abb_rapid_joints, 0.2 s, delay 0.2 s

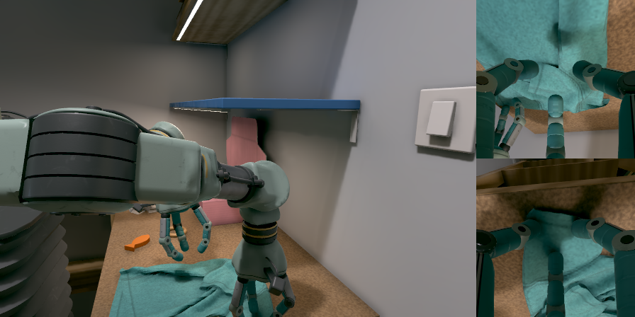R joints 96 23 -113 68 -102 86 47, 611 -181 16, 0 0 -100, -86 50 0, 36, tips 0 -26 147, 23 13 147, -23 13 147. L joints 81 16 -79 103 -143 111 152, 499 -18 77, 19 -15 -97, -21 96 -19, 40, tips 0 28 146, 24 -14 147, -24 -14 147. Torso joints 267. Base. Camera 465 -637 385, 23 96 -17, 97 -23 1
T_ROB_R: MoveAbsJ [95.5,23.4,-113.5,67.9,-101.7,85.6,46.8], vmax, fine, tool0;
T_ROB_R: g_MoveTo 36.4;
T_ROB_R: Set_thumb [0.0,-26.2,146.8];
T_ROB_R: Set_index [22.9,13.1,146.8];
T_ROB_R: Set_middle [-22.5,13.2,146.6];
T_ROB_L: MoveAbsJ [81.0,15.8,-78.7,102.7,-143.2,110.8,151.6], vmax, fine, tool0;
T_ROB_L: g_MoveTo 40.1;
T_ROB_L: Set_thumb [0.0,28.1,146.5];
T_ROB_L: Set_index [24.4,-13.8,146.7];
T_ROB_L: Set_middle [-24.3,-13.9,146.9];
Set_torso [266.7];
Set_base [0.0,0.0,0.0];

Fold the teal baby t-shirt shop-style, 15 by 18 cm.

T_ROB_R: MoveAbsJ [95.4,23.3,-113.5,67.8,-101.8,85.4,46.8], vmax, fine, tool0;
T_ROB_R: g_MoveTo 38.6;
T_ROB_R: Set_thumb [0.0,-26.4,146.4];
T_ROB_R: Set_index [25.0,12.3,147.6];
T_ROB_R: Set_middle [-23.5,13.6,146.4];
T_ROB_L: MoveAbsJ [79.7,16.7,-77.4,96.5,-142.6,109.5,151.3], vmax, fine, tool0;
T_ROB_L: g_MoveTo 40.3;
T_ROB_L: Set_thumb [0.0,28.2,146.5];
T_ROB_L: Set_index [24.6,-13.7,146.6];
T_ROB_L: Set_middle [-24.4,-14.0,146.9];
Set_base [0.0,-0.1,0.0];
